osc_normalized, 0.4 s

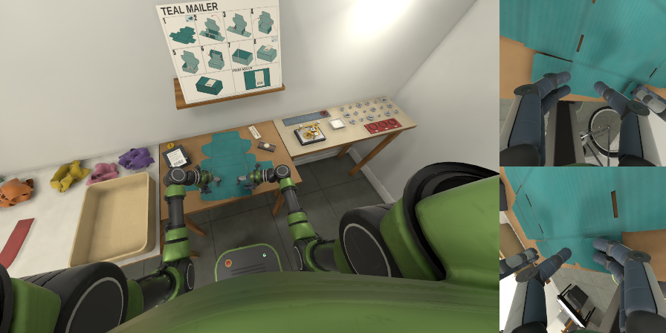R 479 -47 35, 15 60 -79, -19 -76 -61, 31, tips 0 -26 145, 12 23 146, -12 22 146. L 481 106 61, 6 -22 -97, 23 -95 22, 34, tips 0 26 146, 12 -26 147, -12 -25 147. Base. Camera 99 -13 851, 51 -10 -86, -19 -98 0

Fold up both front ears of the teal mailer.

[0.000, 0.000, 0.000, 0.000, 0.000, 0.000, 0.45, 0.000, 0.000, 0.000, 0.000, 0.007, 0.003, 0.000, 0.014, 0.001, 0.000, 0.295, -0.226, 0.060, 0.016, 0.002, 0.45, 0.000, 0.000, 0.000, 0.000, 0.000, 0.000, 0.000, 0.000, 0.000, 0.000, 0.000, 0.000]
